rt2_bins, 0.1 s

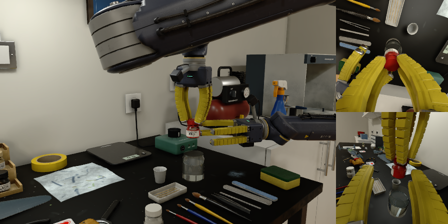R 467 305 902, 21 98 0, 98 -21 0, 75. L 494 335 935, 0 0 -100, 79 62 0, 20. Camera -200 731 1104, 90 -41 -18, -41 -91 0

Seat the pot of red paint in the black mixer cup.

0 126 117 128 128 128 128 82 144 124 129 128 128 133 247
